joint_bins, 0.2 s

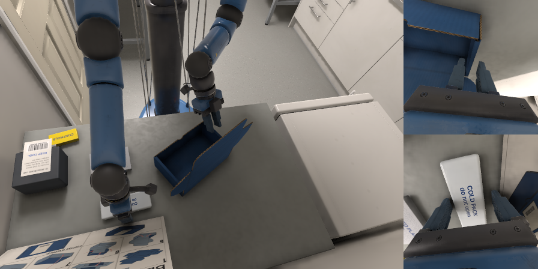R joints 8 42 26 0 -68 82, 632 -294 15, 1 0 -100, 100 0 1, 81. L joints -38 1 100 -26 -88 63, 464 39 101, 43 22 -87, -45 89 0, 26. Torso joints 839. Base. Camera 846 -206 756, -46 25 -85, 29 95 12

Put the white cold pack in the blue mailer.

128 131 122 128 131 128 146 128 129 127 128 128 128 71 128 128 128 128
